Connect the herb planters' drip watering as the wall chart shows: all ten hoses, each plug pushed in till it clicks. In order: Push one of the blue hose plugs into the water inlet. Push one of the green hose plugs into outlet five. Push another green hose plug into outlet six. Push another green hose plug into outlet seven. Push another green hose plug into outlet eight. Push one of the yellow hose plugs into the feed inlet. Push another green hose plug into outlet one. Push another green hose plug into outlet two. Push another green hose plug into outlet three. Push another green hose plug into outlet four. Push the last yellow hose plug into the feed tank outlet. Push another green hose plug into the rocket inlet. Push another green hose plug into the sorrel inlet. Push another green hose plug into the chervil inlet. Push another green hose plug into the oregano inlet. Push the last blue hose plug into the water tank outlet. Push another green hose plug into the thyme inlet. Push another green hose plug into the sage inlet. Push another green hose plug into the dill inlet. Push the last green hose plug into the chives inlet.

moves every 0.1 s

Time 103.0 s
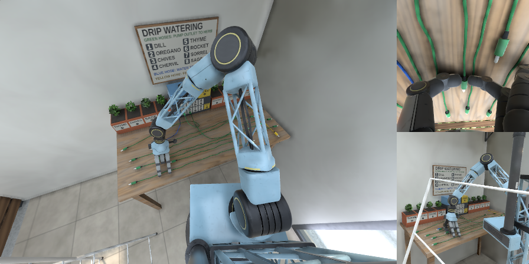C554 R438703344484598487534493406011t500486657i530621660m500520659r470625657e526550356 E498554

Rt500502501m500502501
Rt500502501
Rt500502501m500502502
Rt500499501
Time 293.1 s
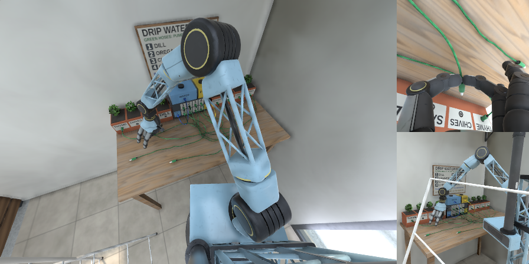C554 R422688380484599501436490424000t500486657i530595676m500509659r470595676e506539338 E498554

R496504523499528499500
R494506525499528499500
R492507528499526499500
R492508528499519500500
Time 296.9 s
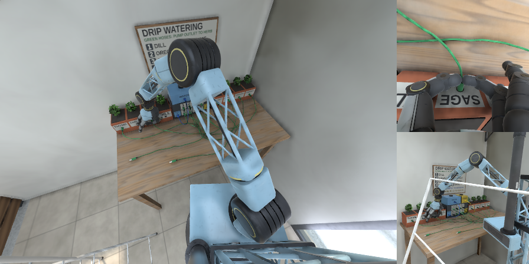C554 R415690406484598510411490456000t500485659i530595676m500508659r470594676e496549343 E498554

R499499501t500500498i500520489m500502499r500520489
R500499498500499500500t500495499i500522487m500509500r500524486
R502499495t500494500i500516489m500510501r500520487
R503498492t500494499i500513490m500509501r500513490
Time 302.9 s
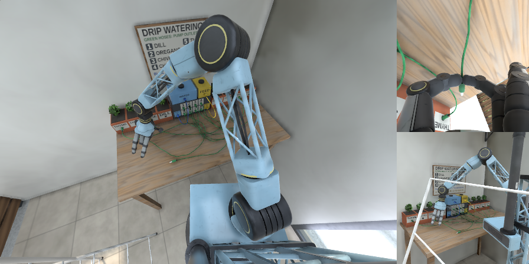C554 R419683364479597486469480407000t500486658i530608670m500508660r470600675e515540344 E498554

R527503534495528500500t500509495m500486492
R526504535494528501500t500507496i500501499m500489494r500501499
R525506535495528501500t500504498i500503498m500493497r500503498
R525508538495528502500t500503498i500506496m500495497r500506496
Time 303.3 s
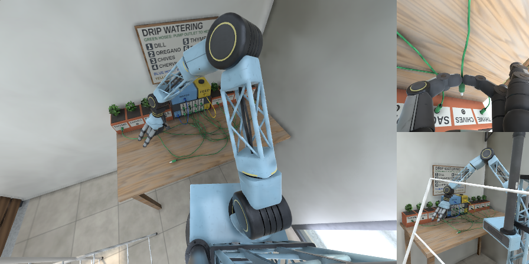C554 R430685379473596489435473428000t500486658i530610669m500509660r470601674e522539346 E498554

R524509540496527503500i500506496r500509495
R525511544496527503500t500504498i500505496m500493497r500508495
R523513547497525503500t500505497m500492496
R519515548498521503500r500501499
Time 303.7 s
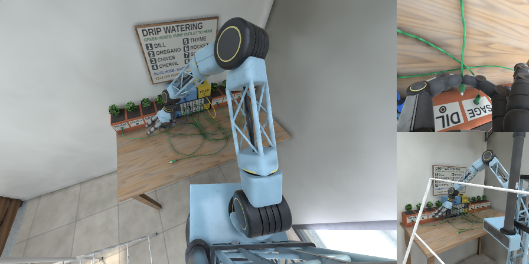C554 R439690397466594495415467458000t500485658i530615665m500509660r470609669e528542351 E498554

R513513539499513502500t500506497i500498501m500491495
R508508525i500496503m500490495r500498501
R503503511t500507496i500495503m500490494r500497502
Rt500506497i500494504m500491495r500496503
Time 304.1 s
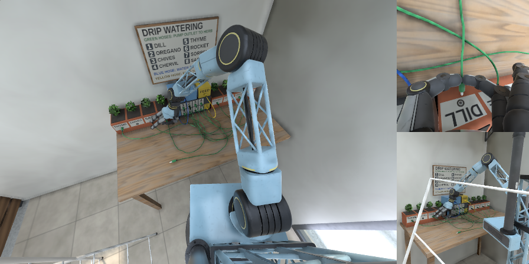C554 R442693407464593497413465465000t500486658i530611668m500509660r470607670e531547355 E498554

R500500500t500504498m500495497r500496502
Ri500496503r500498501
Ri500497501
Ri500499500m500494497
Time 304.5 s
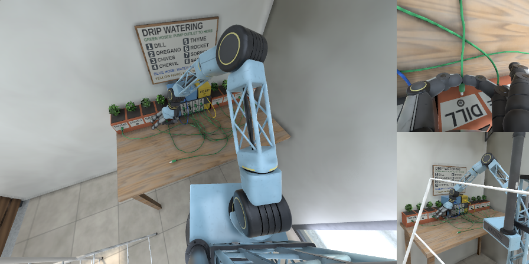C554 R442693407464593497413466465000t500485658i530606671m500509661r470604672e531547355 E498554

Ri500498501m500493496r500498501
Rt500505497i500495503m500492495r500496502
Ri500492504r500494503
Rm500493496r500494503
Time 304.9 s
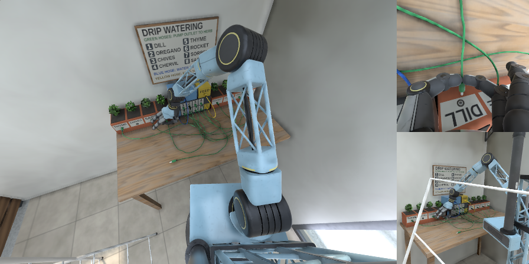C554 R442693407464593497413466465000t500486658i530600674m500509660r470600674e531547355 E498554

Rt500504498i500499501m500494497r500499500
Ri500504498r500504498
R500499500
R500498502500501500500i500504498r500505498
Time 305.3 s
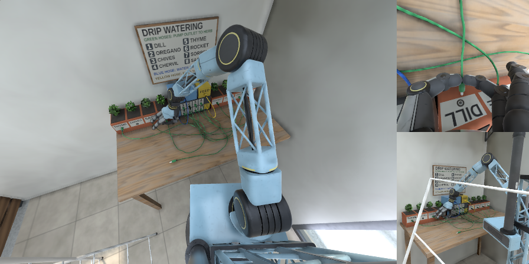C554 R442693407464593497413466465000t500485658i530602673m500509660r470602673e531547355 E498554

R500496504i500501500m500493496r500501500
R500496505500502500500t500505497i500497502m500492496r500497502
R499496505
R499496504500501500500t500504498i500498501m500494497
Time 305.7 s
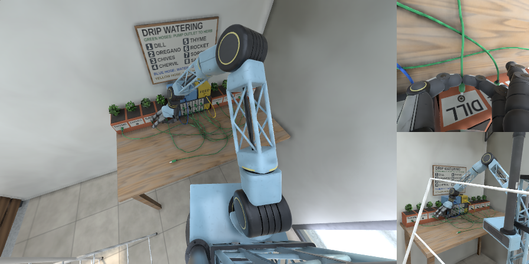C554 R442691409464593498412466467000t500485658i530601674m500509660r470601674e531547355 E498554

R499497504i500501499r500500499
R499498505i500503498r500503498
R498499506
R498500506t500505497i500499500m500493496r500501500
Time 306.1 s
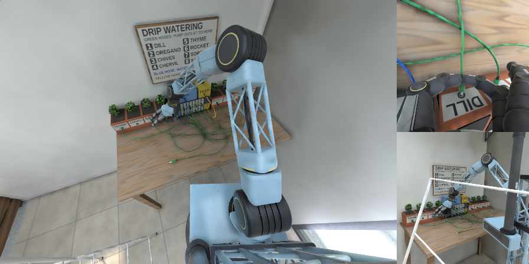C554 R441690411464593498412466467000t500485658i530603672m500509660r470603672e530547355 E498554

R498500504501499501500i500496502m500492496r500496502
R498498504502497501500i500494503r500494503
R497497504503496501500
R497497505503495501500t500506497i500496502m500491495r500496502
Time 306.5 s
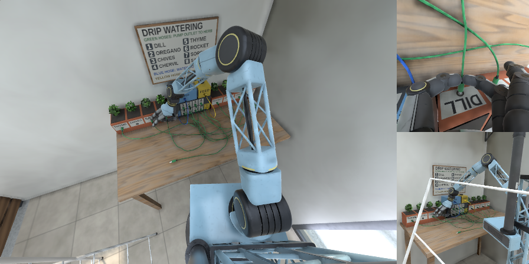C554 R440690412463593499414466463000t500485659i530598675m500509660r470598675e531548356 E498554

R497497507502496501500t500507496m500490494
R497497508502496501500t500508495i500498501m500489493r500497501
R496497508t500509495m500488493
R496497509r500499500
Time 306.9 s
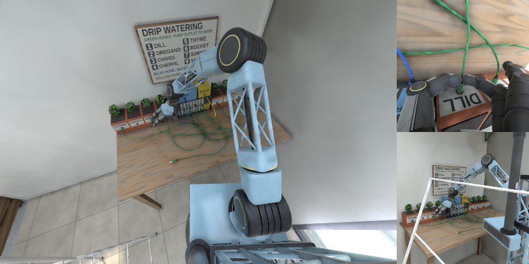C554 R440690413463593498416466459000t500485659i530596676m500508660r470595676e532549358 E498554

R496497510t500510494i500501499m500487492r500502499e496501501
R495497511t500508496i500503498m500491495r500504498e496502501
R496498509t500505497i500507496m500494497r500508497e497502501
R496498509i500511494m500495498r500511494
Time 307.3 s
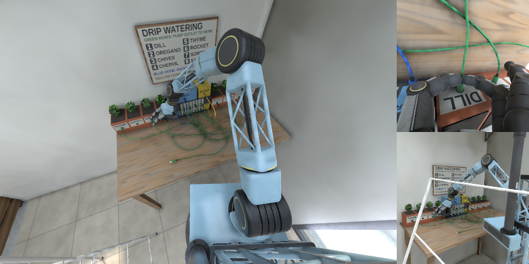C554 R439690415463593498416466459000t500485659i530600673m500508660r470601674e531550358 E498554

Ri500511494r500511494
Rt500506497i500508496m500494497r500508495
hold
R497498506t500506497i500503498r500503498
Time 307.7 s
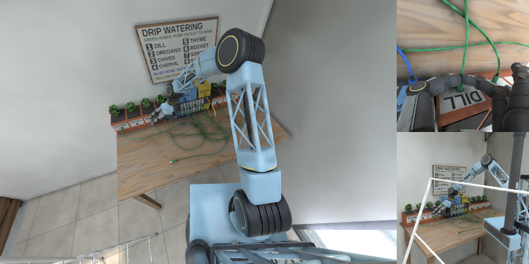C554 R439690415463593499416466459000t500484659i530610668m500508660r470610668e531550358 E498554

R498499502t500501498i500507495m500501499r500507495
R500500499t500497499i500513490m500508500r500512491
R501500496t500495499i500512491m500510500r500512491
R503499493t500495499i500509493m500510501r500509493
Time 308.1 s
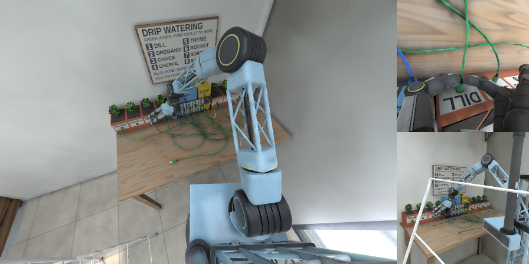C554 R440690413462593499416466458011t500481658i530622659m500515660r470622659e531549357 E498554

R504498491m500505501
R508495484500497500500t500499500
R514491470501493499500
R519487457502486498500
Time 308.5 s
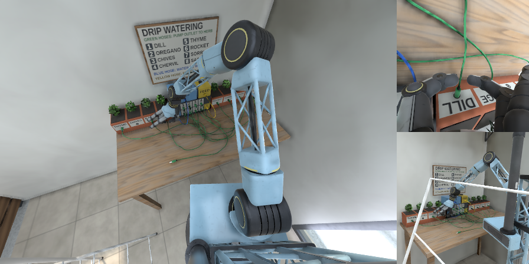C554 R444687404463593498419467452016t500479658i530625657m500519660r470625657e534545353 E498554

R521486449503478497500
R519489448503472496500
R517491450504470495500
R515493452504469496500
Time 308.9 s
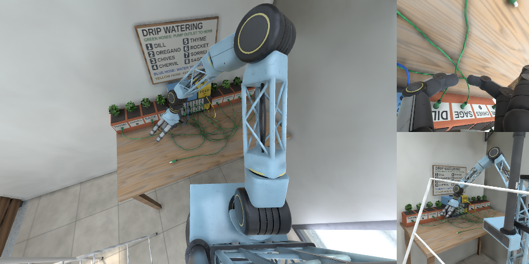C554 R451683383470595491442475423016t500479658i530625657m500519660r470625657e541536346 E498554

R513495454505469497500e505487486
R513497456505469497500
R511498454505469498500
R511500453505469498500
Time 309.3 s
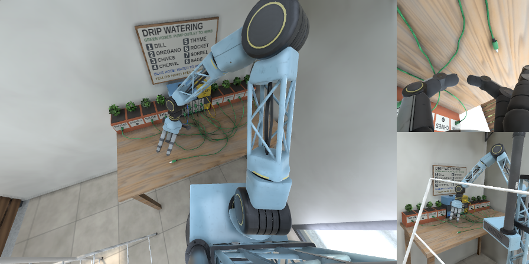C554 R457682365478597487480483404016t500479658i530625657m500519660r470625657e543531340 E498554

R512502453505470499500
R510506451505470500500
R509512448505470501500
R507518453504475501500
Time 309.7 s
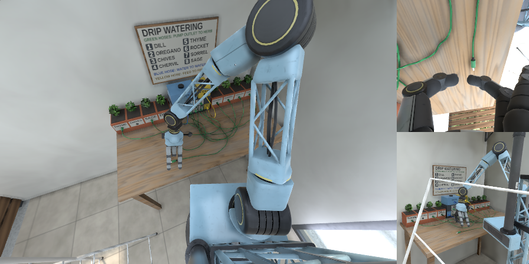C554 R460685344483598487523491403016t500479658i530625657m500519660r470625657e543527335 E498554

R504523466503484501500
R501520482501492500500
hold
hold
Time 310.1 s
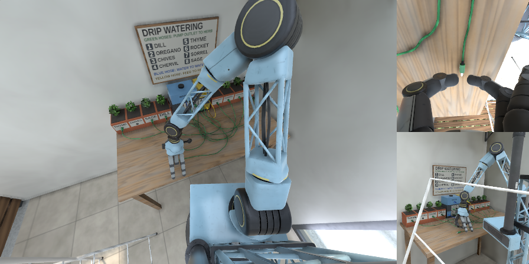C554 R461691337484598487533493406016t500479658i530625657m500519660r470625657e538529337 E498554

R501499500
hold
R503508500
R509522500
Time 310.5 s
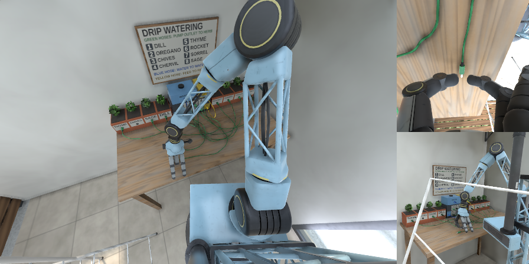C554 R462694337484598487533493406016t500479658i530625657m500519660r470625657e537529337 E498554

R511531500
R506529500
R502518500
R500508500
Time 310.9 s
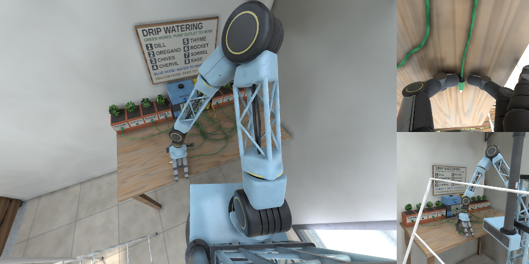C554 R464703337484598487533493406015t500480656i530625657m500519660r470625657e532534343 E498554

Rt500501501m500498500
Rt500504502m500495500
hold
Rt500503501m500495500
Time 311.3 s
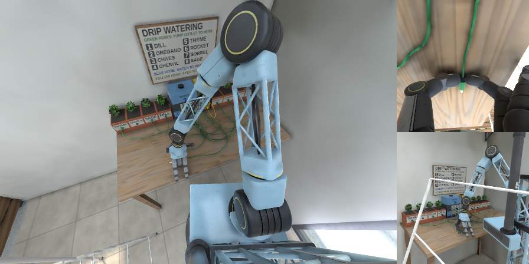C554 R464703337484598487533493406008t500483657i530625657m500515660r470625657e531534342 E498554

Rt500503501m500495500
Rm500495500
Rt500499501m500498499
Rt500502498i500497503m500493495r500496503
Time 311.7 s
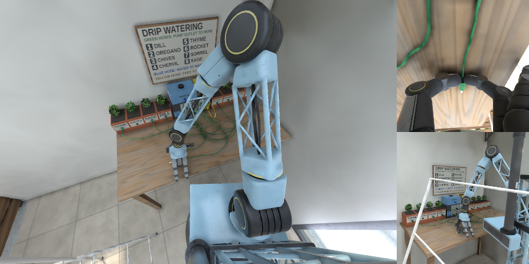C554 R464703337484598488533493406004t500484657i530625657m500512660r470625657e531534342 E498554

Rt500506496i500493506m500488492r500493506
R501502499t500507496i500491507m500487492r500493506
Rt500507497i500492506m500488494r500492506
Rt500508497i500492506r500492506
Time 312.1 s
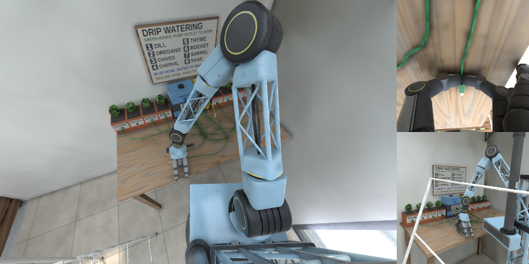C554 R464703337484598487533493406000t500485656i530617663m500508657r470615665e531534342 E498554

Ri500492506r500492506
Rm500488494r500492505
Ri500492505r500492505
R500499500t500508497i500492505r500493504
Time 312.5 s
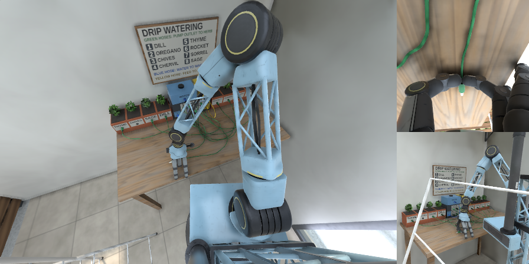C554 R464703337485598487533492406000t500485656i530615665m500508658r470606671e531534343 E498554

R498487501500502500500i500492505r500492504
R493472503500505500500t500509496i500492505m500487493e513484483
R479459508498514500500i500492505m500487493r500494503e511481478
R465456513496523499500t500506497i500492505m500491496r500495502e502484480
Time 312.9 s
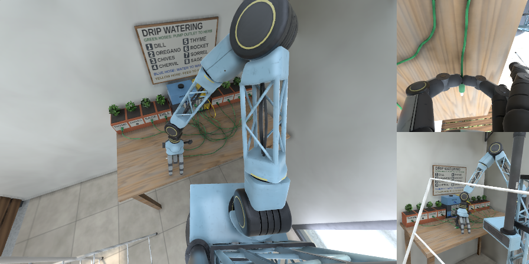C554 R459691340483598487519491402000t500486657i530605671m500508659r470598675e535529337 E498554

R452465518494528498500t500504499m500494498r500501500e489494489
R447477521494530498500t500503499i500501499m500496499r500507496e477503498
R447489525494531499500i500507496r500512494e471510505
R449496526494531500500i500510494r500511493e469512508
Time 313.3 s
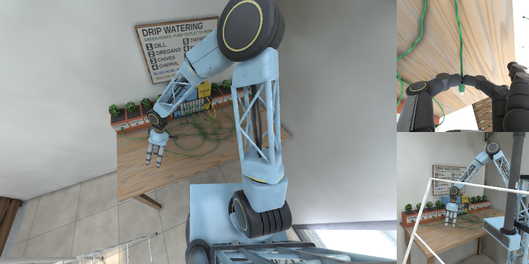C554 R438683349481597487477483404001t500485658i530606671m500509660r470606671e528529335 E498554

R451501527494531501500i500508495r500509495e469515509
R452504528494531501500e469516509
R453506530494531502500i500503497r500503498e469518509
R453508533495531503500i500503498r500503498
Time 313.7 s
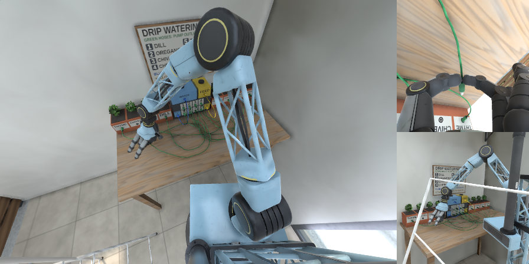C554 R418685361474596488438474426001t500485658i530612667m500509660r470613667e514536339 E498554

R453511538496531504500
R454513542496530504500
R456515546496527504500r500503497
R460515548497523504500
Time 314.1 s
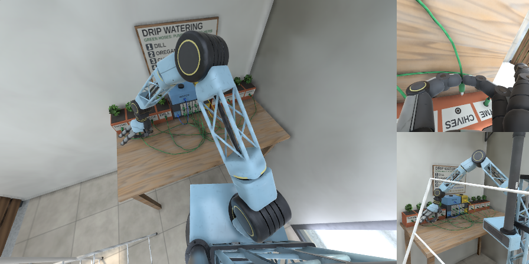C554 R399690378467594494416467458001t500485658i530614665m500509660r470615665e501546343 E498554

R470512539499514503500
R483507527501506502500
R493503513
hold
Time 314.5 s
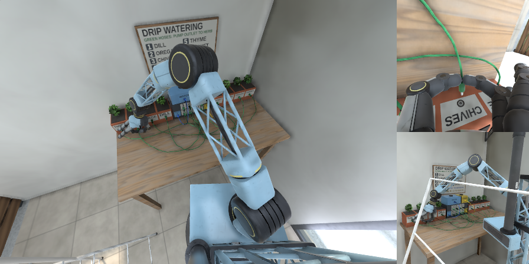C554 R393693388465593496413466466001t500485658i530614665m500509660r470613667e495554347 E498554

Ri500499500r500505496
R501500500i500497502r500504497
Ri500495503r500503498
Ri500495503
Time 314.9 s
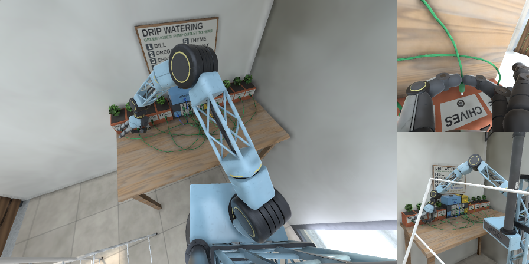C554 R393693388464593497413466465001t500485658i530611668m500509660r470614666e495554347 E498554

R500499501i500496503r500501499
R500497503
R500496504501501500500
R500496505i500498501r500498501
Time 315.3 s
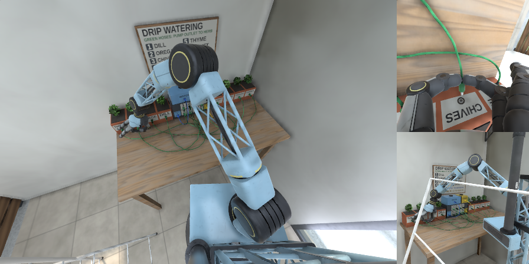C554 R393692389464593498413466466001t500485658i530608670m500509660r470615665e495554347 E498554

R500496504500502500500r500497502
R500496505r500496503
R500497505500501501500r500496503
R499498505
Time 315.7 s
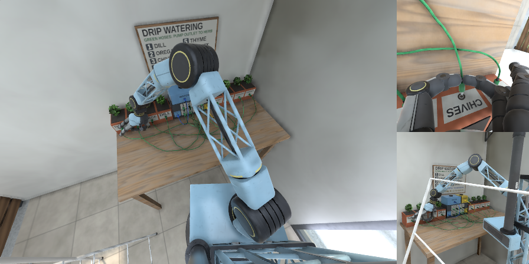C554 R393691391464593499412465467001t500485658i530606670m500509660r470610669e496553347 E498554

R499499506r500499500
R498499505
R497499505501499500500r500499500
R497498504502496500500r500497501
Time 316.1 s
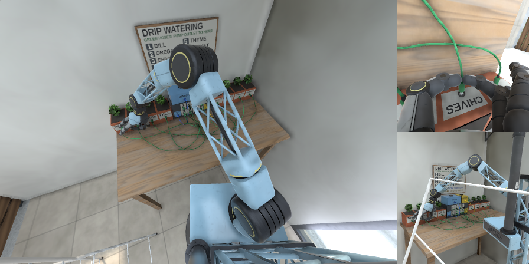C554 R391691393464593499413465466001t500485658i530606670m500509660r470609669e495554348 E498554

R497497504503495501500
R498497506503495501500i500501499r500500501
R498497507502496501500i500503498r500503499
R498498507501497501500i500504498r500503498
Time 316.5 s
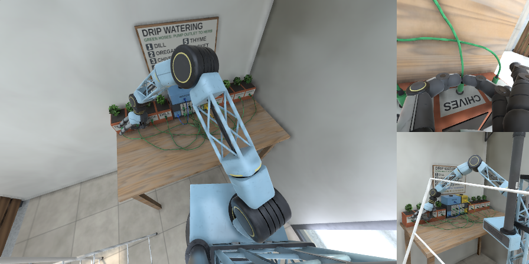C554 R391690395463593499415466460001t500485659i530608669m500509660r470609669e496555349 E498554

R497497508501498501500i500504498r500503498
R497497510i500504498r500504497
R496497511501499501500i500503498
R496497512t500505497m500494497
